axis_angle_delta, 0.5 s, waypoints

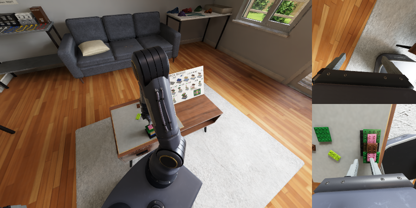R 323 -317 573, 1 0 -100, -97 25 0, 34. L 421 438 597, 0 0 -100, 0 -100 0, 110. Base. Head -49 50. Camera 22 -57 1244, 42 -48 -77, -75 -66 0

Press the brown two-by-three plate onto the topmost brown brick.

right position: 12.4 -5.2 0.9; rotation: -0.01 0.01 1.00 30.2; gripper: 4.0
left position: 0.0 0.0 0.0
base: 0.0 0.0 0.0
